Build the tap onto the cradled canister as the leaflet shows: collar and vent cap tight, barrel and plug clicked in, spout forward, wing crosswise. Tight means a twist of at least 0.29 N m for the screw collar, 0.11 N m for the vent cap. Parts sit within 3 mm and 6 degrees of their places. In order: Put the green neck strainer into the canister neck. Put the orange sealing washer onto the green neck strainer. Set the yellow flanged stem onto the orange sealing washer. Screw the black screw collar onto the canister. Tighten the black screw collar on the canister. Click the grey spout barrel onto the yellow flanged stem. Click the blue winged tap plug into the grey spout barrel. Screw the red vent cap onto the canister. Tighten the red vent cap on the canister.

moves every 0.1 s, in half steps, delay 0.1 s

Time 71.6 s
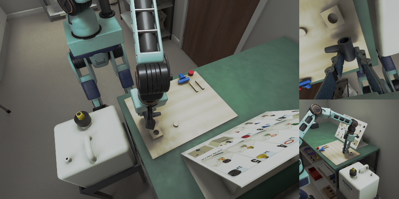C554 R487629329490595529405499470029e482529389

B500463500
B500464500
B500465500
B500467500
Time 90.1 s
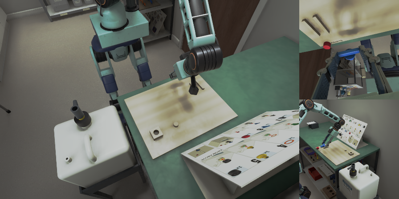C554 R524622372494581558406515470055e508520404

R418450459464500492500
R414450457462502491500
R415454460462502491500
R415460460462500491500
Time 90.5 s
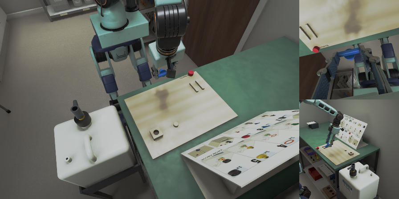C554 R505611364502594533407514467055e495501416

R416466458462500491500
R416470458463500489500
R414472457463502489500
R413478459462502491500
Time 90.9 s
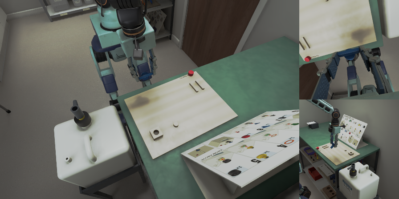C554 R487603355511599505408512463055e478488426

R413484459462502491500
R413490459463502489500
R416496458463502489500
R416500458463502489500
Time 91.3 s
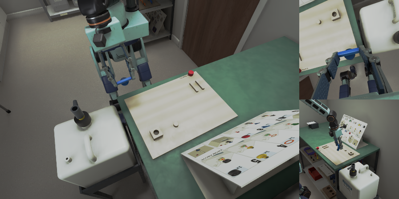C554 R468600346519596477408509462055e461482434

R419502462463502489500
R422504463464500492500
R424506464466500493500
R423508462465502490500
